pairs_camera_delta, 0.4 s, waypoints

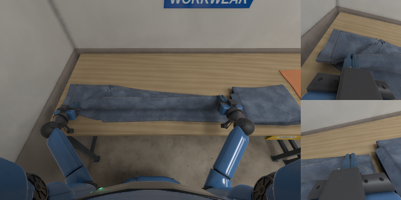R 395 -11 770, 0 -56 83, 100 0 0, 5. L -437 28 806, 0 -47 88, 100 0 0, 5. Base. Head 0 55. Camera 1535, 0 -57 -82

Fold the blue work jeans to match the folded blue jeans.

R: position x=-2 y=-54 z=-12 rotation rx=+4.4 ry=+1.0 rz=+0.4 grip=-5 | L: position x=-3 y=+0 z=-1 rotation rx=+0.0 ry=-0.7 rz=+0.0 grip=-5 | base forward=+0 left=+0 turn_left=+0.0 | head pan=+0.1 tilt=+0.0
